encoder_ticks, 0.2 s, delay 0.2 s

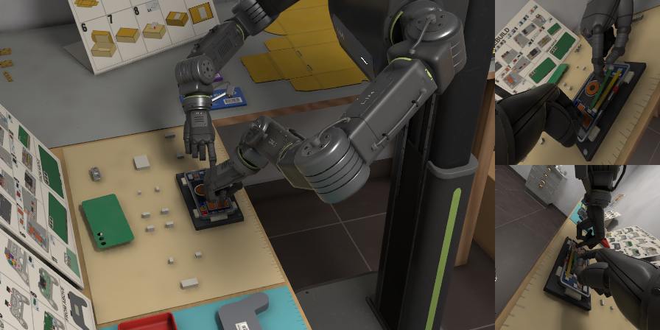R joints 28 43 -52 107 73 -52 -39, 421 -75 39, 4 14 -99, 20 97 15, 0, tips 28 66 80, 25 93 102, 5 34 54, -8 32 50, -18 32 46. L joints 73 35 -115 118 18 -62 90, 425 51 32, 0 0 -100, -94 35 0, 0, tips 18 -37 67, 15 -37 104, 5 -37 63, -9 -33 56, -19 -32 50. Torso joints 817. Base. Camera 749 1248 1084, -24 -75 -61, -95 31 0
2361,2534,1455,3264,2884,1460,1604,0,28,66,80,25,93,102,5,34,54,-8,32,50,-18,32,46,2875,2441,740,3387,2256,1346,3072,0,18,-37,67,15,-37,104,5,-37,63,-9,-33,56,-19,-32,50,817,0,0,2048

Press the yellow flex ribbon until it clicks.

2366,2532,1452,3262,2891,1449,1598,0,28,66,79,24,93,102,4,34,54,-8,32,49,-19,31,47,2874,2449,739,3387,2253,1352,3069,0,18,-37,67,15,-39,104,5,-36,63,-9,-33,56,-19,-32,50,817,0,0,2048
